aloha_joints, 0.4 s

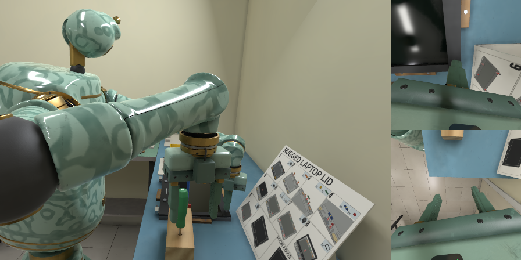R joints 130 82 -106 128 -121 122 -93, 360 -362 235, 1 0 -100, 99 13 1, 66. L joints 86 2 -91 59 -132 100 95, 562 1 45, 1 1 -100, 93 -37 0, 0. Torso joints 288. Base. Camera 258 -793 488, 21 96 -21, 98 -20 7
[1.507, 0.036, -1.580, 1.028, -2.301, 1.737, 1.658, 0.00, 2.262, 1.439, -1.847, 2.242, -2.104, 2.130, -1.624, 0.60, 0.288, 0.000, 0.000, 0.000]

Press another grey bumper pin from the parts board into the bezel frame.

[1.480, 0.022, -1.584, 0.991, -2.307, 1.707, 1.654, 0.00, 2.260, 1.436, -1.847, 2.237, -2.103, 2.128, -1.625, 0.60, 0.288, 0.000, 0.000, 0.000]
